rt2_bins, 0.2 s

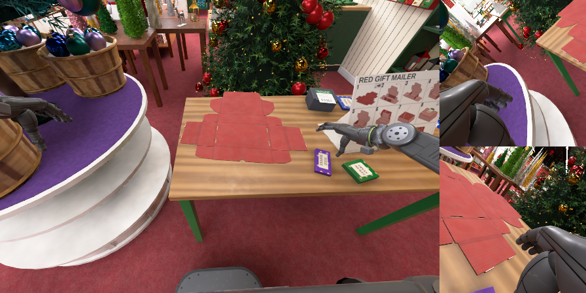R 534 -433 83, 21 18 -96, 91 32 26, 81, tips 12 -18 99, 18 97 100, 3 97 101, -11 97 98, -23 93 82. L 438 381 266, 0 0 -100, -100 0 0, 81, tips 13 10 103, 18 -89 104, 3 -90 105, -11 -90 102, -24 -88 86. Base. Head -3 49. Camera 130 -4 542, 66 -3 -75, -5 -100 0

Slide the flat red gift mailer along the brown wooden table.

0 128 128 128 128 128 128 0 128 128 128 128 128 128 128 128 128 128 128 128 128 128 128 128 128 128 128 128 128 42 159 94 119 130 114 119 128 112 123 127 119 124 126 126 126 128 128 128 128 128
